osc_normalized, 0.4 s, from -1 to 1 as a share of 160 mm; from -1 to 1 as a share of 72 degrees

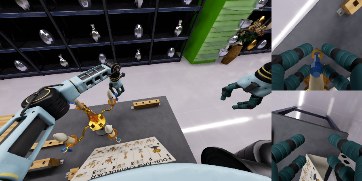R 275 -470 400, 0 0 -100, -96 -27 0, 33, tips 18 -25 131, 19 24 131, -19 24 131, -19 -24 131. L 557 42 219, -1 3 -100, -71 -70 -1, 12, tips 18 14 131, 19 -14 131, -19 -16 132, -19 15 131. Base. Head -10 50. Camera 129 -16 736, 63 -11 -77, -17 -98 0

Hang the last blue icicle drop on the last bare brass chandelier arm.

[0.000, 0.000, 0.000, 0.000, 0.000, 0.000, 0.41, 0.000, 0.000, 0.000, 0.000, 0.000, 0.000, 0.000, 0.000, 0.000, 0.000, 0.000, 0.000, -0.004, 0.004, -0.177, 0.000, 0.000, 0.000, 0.78, 0.000, 0.000, 0.000, 0.000, 0.000, 0.000, 0.000, 0.003, -0.007, 0.000, -0.007, -0.010, 0.000, 0.000, 0.000, 0.000, 0.000]
